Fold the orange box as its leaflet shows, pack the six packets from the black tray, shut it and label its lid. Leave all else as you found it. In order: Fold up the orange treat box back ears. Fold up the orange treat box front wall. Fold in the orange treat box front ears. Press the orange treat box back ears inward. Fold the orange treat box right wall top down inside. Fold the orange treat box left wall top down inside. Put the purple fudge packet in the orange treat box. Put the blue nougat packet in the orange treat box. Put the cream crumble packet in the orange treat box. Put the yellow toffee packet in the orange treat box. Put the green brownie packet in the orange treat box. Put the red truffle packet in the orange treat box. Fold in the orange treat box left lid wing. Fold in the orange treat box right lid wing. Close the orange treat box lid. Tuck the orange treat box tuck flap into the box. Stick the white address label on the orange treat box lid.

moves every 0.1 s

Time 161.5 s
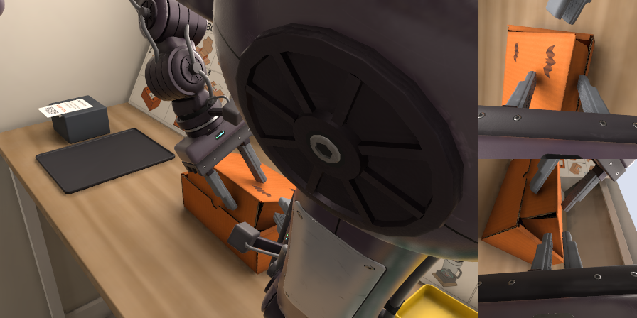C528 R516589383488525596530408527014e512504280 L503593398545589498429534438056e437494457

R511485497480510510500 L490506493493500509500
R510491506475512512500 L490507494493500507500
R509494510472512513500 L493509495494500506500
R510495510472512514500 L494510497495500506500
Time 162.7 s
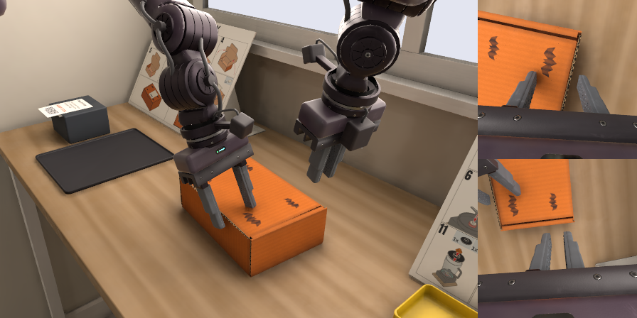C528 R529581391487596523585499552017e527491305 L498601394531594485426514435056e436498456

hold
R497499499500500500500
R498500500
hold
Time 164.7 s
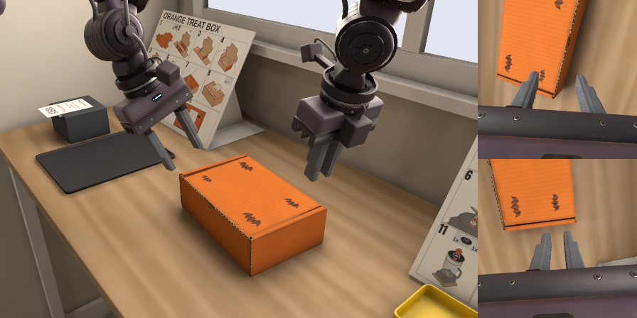C528 R528580391486597522586500552017e527491306 L475583413542591506432536436050e421486472

L453498536512498494500
L457497532510497494500e454498517
L462498528509498494500e450498515
L467499524508498496500
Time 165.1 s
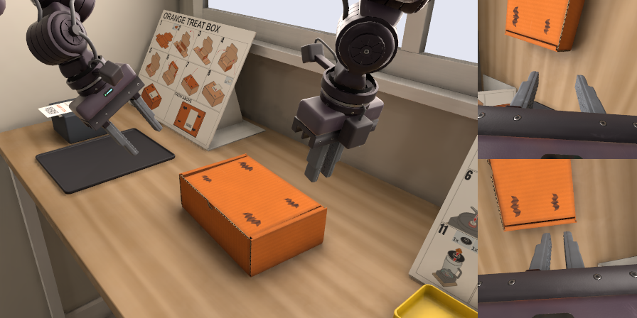C528 R529581391486597522586500552017e527491306 L457583427548585521437550441050e402483480

L477498518506498497500e493481505
L486498510504500497500e480497504
L489499507503500498500e454518504
L485499510503499498500e446526500
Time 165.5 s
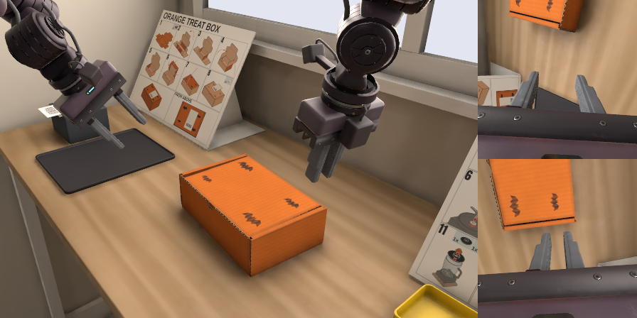C528 R529581391486597522586500552017e527491306 L451582432550582526439556443050e390483481

L484498512503499497500e457523496
L485499512504499497500e469518495
L485499512504499497500e475515494
L477498518506499496500e469513492
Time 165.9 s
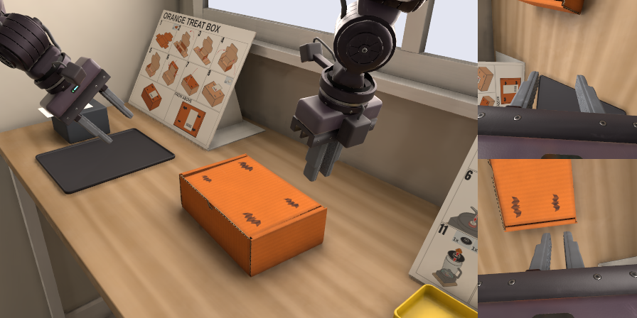C528 R528580391487597522586500552017e527491306 L443582438553579531442561445050e375491479

L468498525508498495500e462510489
L460498530510498494500e452502486
L455498534510498494500e444491481
L452500535509498495500e446480480
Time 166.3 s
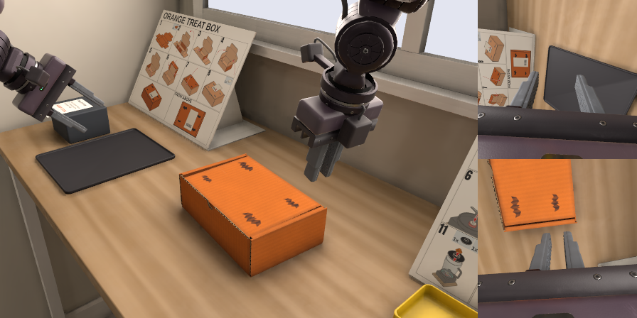C528 R528581391486597522586500552017e527491306 L425581452557569543449572452050e354491473

L452503535507498496500e456474481
L452504534506498496500e467473484
L453504534506499496500
L453504534506499497500
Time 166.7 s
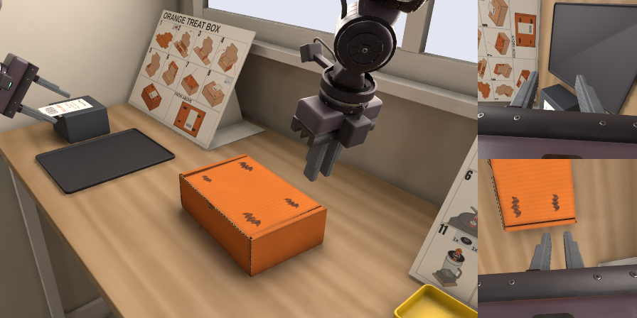C528 R528581392487597522586500552017e527491306 L404583467560562551454579459050e339480466

L453505534505499497500
L452505534505498497500
L451505533506498497500
L452504532506499497500
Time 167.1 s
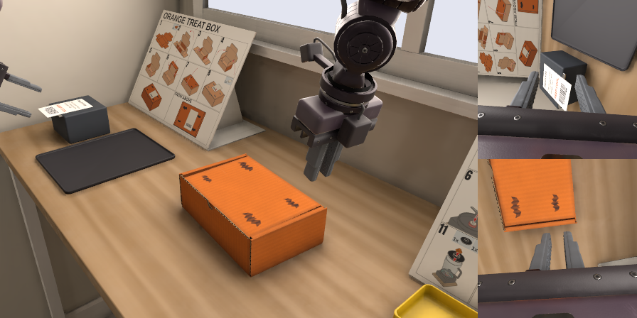C528 R528580392487597522586500552017e527491306 L385585481562555556458583464050e337478465

L452504533506499497500
L464503526504498497500
L484501511502499499500
hold
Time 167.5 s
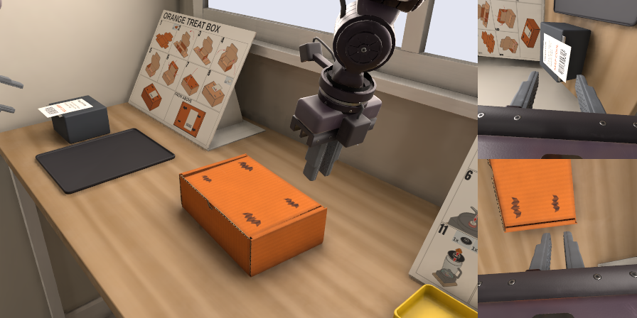C528 R528580392487597522586500552017e527491306 L370587491563550560462587468050e338482465

hold
hold
hold
hold
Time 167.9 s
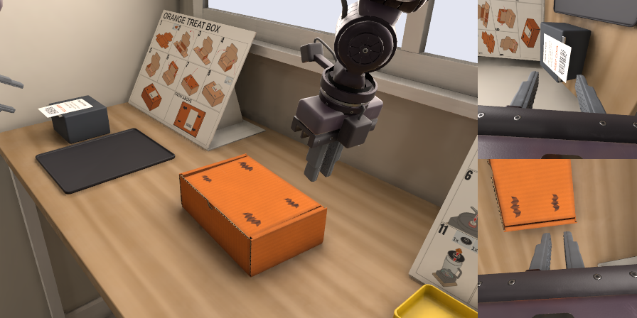C528 R528581392487597522586500552017e527491306 L371586491563550560461587468050e338482465

L499500497
hold
hold
L500502500501500498484
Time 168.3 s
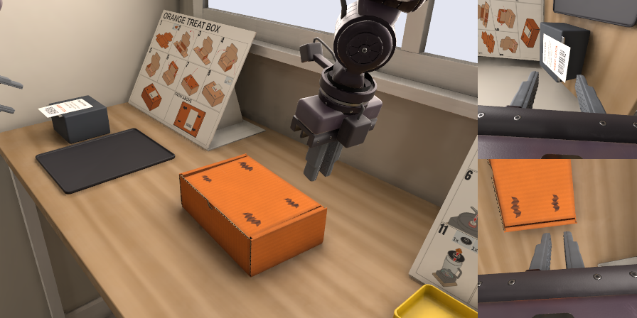C528 R528580392487597522586500552017e527491306 L371587491563549560462587468050e338482465

L500506500502501497500e503516499
L501508499503502496500e498518494
L500508499503502496500e493517490
L497507499502501496500e491515488
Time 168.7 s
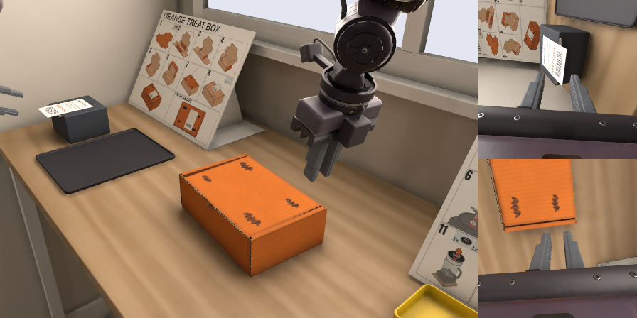C528 R528581392487597522586500552017e527491306 L371591491567543560466590473034e337490463

L498506500502501496500e492514488
L498506500503501496500e493515487
L500511503505502494500e492526480
L503519507507503490500e492544466
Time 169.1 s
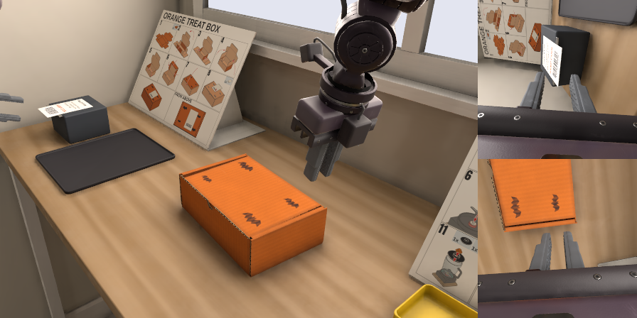C528 R528581392487597522586500552017e527491306 L371595493572534560474594479034e334498456

L507519511506503491500e496543466
L515510516503501495500e501522483
L521503517e502506497
L518500513501500500500e500499501
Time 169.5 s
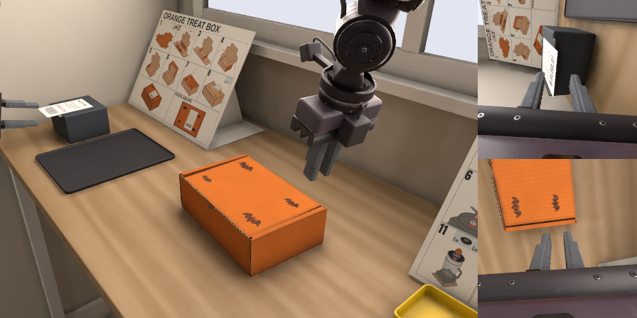C528 R528580392487597522586500552017e527491306 L377600500576525560480597484034e333510447

L512499508e499498501
L507499505e499498500
L504498502
L501499500
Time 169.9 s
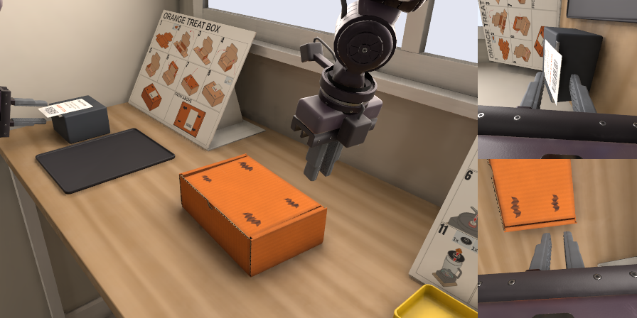C528 R528580392487597522586500552017e527491306 L380600502576525560480597484034e333510446

hold
hold
hold
L500499499500500500466
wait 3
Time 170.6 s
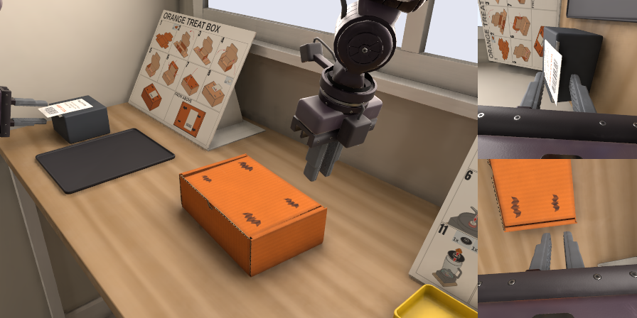C528 R528580392487597522586500552017e527491306 L380600502576526560480597484034e333510447

hold
hold
hold
hold
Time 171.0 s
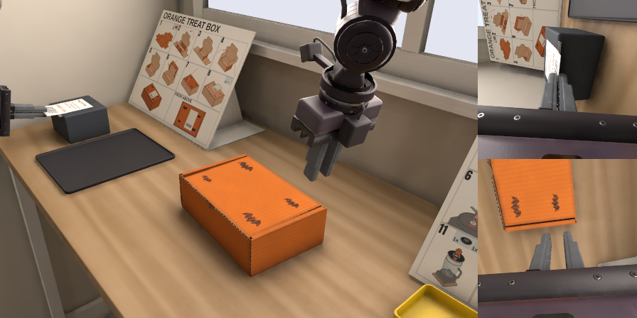C528 R528580391487597522586500552017e527491306 L380599502576525560481597485001e333510447

L500501499
L500499499
L499496498
L499491498
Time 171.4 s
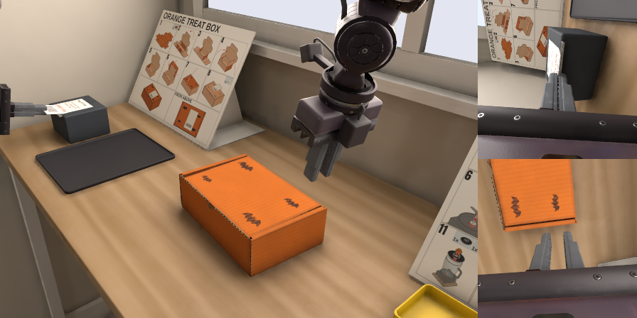C528 R528581392487597522586500552017e527491306 L380598502576525561481597485000e333508447

L498483497
L496476495
L494471494e493470510
L493467494e493469509
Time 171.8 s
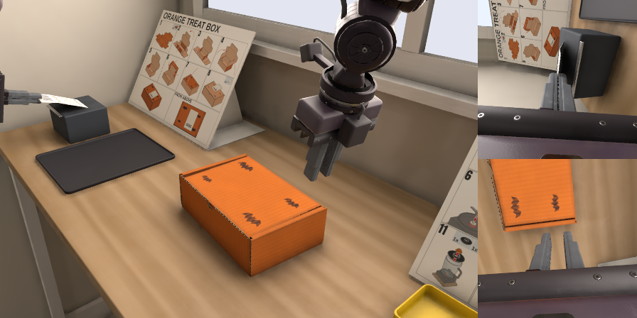C528 R528580392487597522586500552017e527491306 L379590501575526560480597484000e330498452

L495473495
L499487497
hold
hold
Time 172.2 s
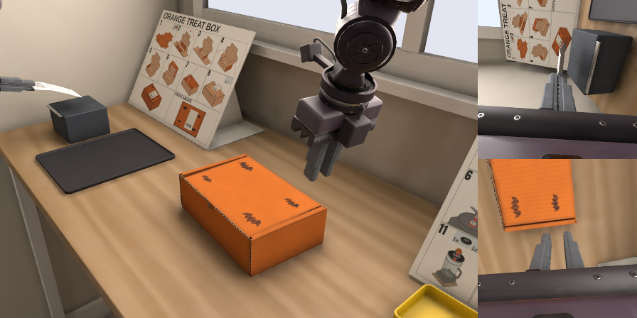C528 R528581392487597522586500552017e527491306 L378582500575526560480597484000e330491455

hold
R499499498500500500483 L521497482499501501500
L543495466499501502500
L551494460499501503500
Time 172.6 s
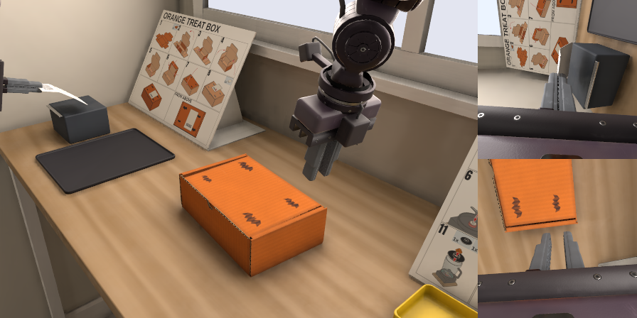C528 R528580392487597522586500552017e527491306 L387581493576527559478596483000e331489456

L552493459498501502500
L551494460498501502500
L550495460498502503500
L550495460498502503500
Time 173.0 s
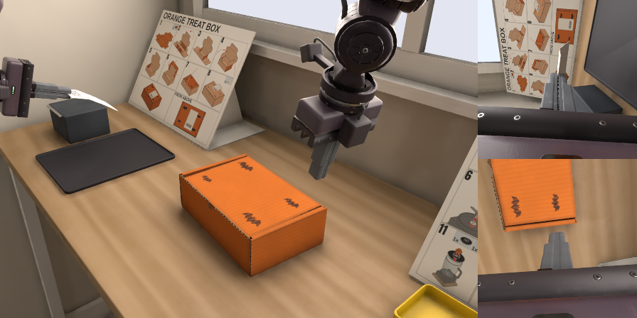C528 R528580392486597522585500552000e527491306 L410579476575532558474595481000e331491456

L550496460498502502500
R500500499 L550497460498502502500
L551498459498501502500
L550499460498501502500
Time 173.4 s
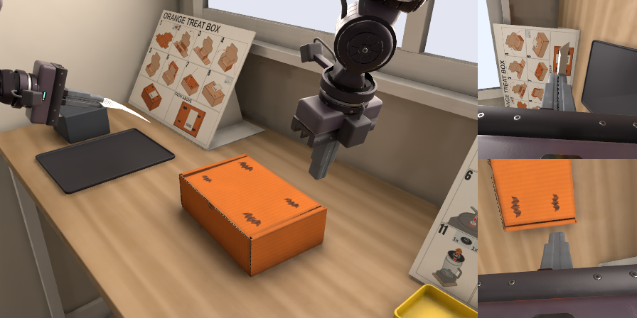C528 R528581392487597522586500552000e527491306 L429577461575536556471593479000e331505447

L550500460498502503500
L550500460498502503500
L550500460498502502500
L550500461498502502500
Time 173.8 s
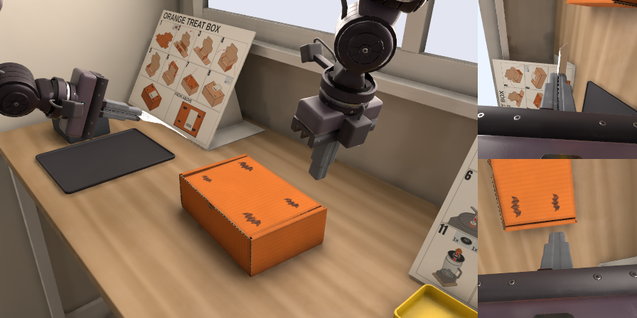C528 R528581391486597522586500552000e527491306 L452577444574540553467592477000e338526432

L550500460498501503500e539540465
L550500460498501503500e544536465
L549500461498501502500
L549500461498501502500
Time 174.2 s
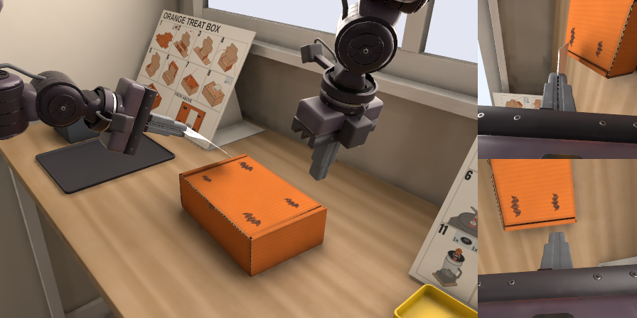C528 R529581391486597522586500552000e527491306 L475578427574545551463589475000e357542416

L549500460498502503500
L549500461497502503500
L545501464
L527509478499501501500
